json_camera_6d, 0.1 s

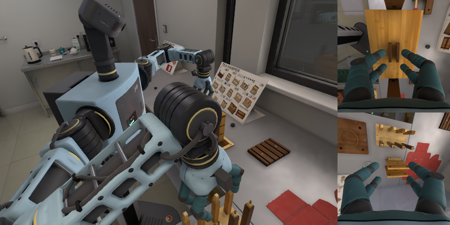R 90 163 376, 31 74 60, 76 -57 31, 59, tips 18 -38 131, 19 38 131, -19 38 131, -19 -38 131. L 169 -72 984, 4 77 64, 89 -32 33, 31, tips 19 23 131, 19 -24 131, -19 -24 131, -19 23 131. Base. Camera 753, -9 -84 -54
{"right": {"position": [0.090, 0.163, 0.376], "rotation": [-0.568, -0.368, 0.736, 0.763, -0.569, 0.305], "gripper": 0.059, "thumb": [0.018, -0.038, 0.131], "index": [0.019, 0.038, 0.131], "middle": [-0.019, 0.038, 0.131], "ring": [-0.019, -0.038, 0.131]}, "left": {"position": [0.169, -0.072, 0.984], "rotation": [-0.457, -0.555, 0.695, 0.889, -0.321, 0.328], "gripper": 0.031, "thumb": [0.019, 0.023, 0.131], "index": [0.019, -0.024, 0.131], "middle": [-0.019, -0.024, 0.131], "ring": [-0.019, 0.023, 0.131]}, "base": [0.000, 0.000, 0.000]}

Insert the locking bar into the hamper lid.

{"right": {"position": [0.090, 0.163, 0.376], "rotation": [-0.568, -0.368, 0.736, 0.763, -0.569, 0.305], "gripper": 0.059, "thumb": [0.018, -0.037, 0.131], "index": [0.019, 0.038, 0.131], "middle": [-0.019, 0.038, 0.131], "ring": [-0.019, -0.038, 0.131]}, "left": {"position": [0.175, -0.089, 0.989], "rotation": [-0.299, -0.498, 0.814, 0.950, -0.233, 0.207], "gripper": 0.030, "thumb": [0.019, 0.024, 0.131], "index": [0.019, -0.023, 0.131], "middle": [-0.019, -0.023, 0.131], "ring": [-0.019, 0.023, 0.131]}, "base": [0.000, 0.000, 0.000]}
